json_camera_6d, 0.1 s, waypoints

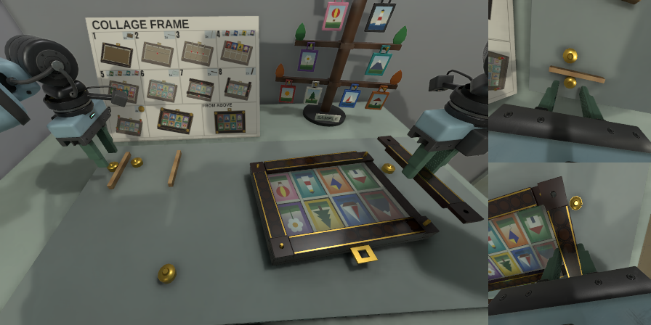R 337 14 378, 1 71 70, 99 -11 9, 30. L -328 -18 469, 1 71 70, 5 70 -71, 40. Base. Camera 371, 0 -71 -70
{"right": {"position": [0.337, 0.014, 0.378], "rotation": [-0.142, -0.695, 0.705, 0.990, -0.108, 0.093], "gripper": 0.030}, "left": {"position": [-0.328, -0.018, 0.469], "rotation": [0.999, -0.040, 0.032, 0.051, 0.698, -0.714], "gripper": 0.040}, "base": [0.000, 0.000, 0.000]}

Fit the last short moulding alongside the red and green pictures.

{"right": {"position": [0.317, 0.028, 0.403], "rotation": [-0.146, -0.695, 0.704, 0.989, -0.109, 0.098], "gripper": 0.025}, "left": {"position": [-0.327, -0.018, 0.469], "rotation": [0.999, -0.040, 0.032, 0.051, 0.699, -0.714], "gripper": 0.040}, "base": [0.000, 0.001, 0.000]}
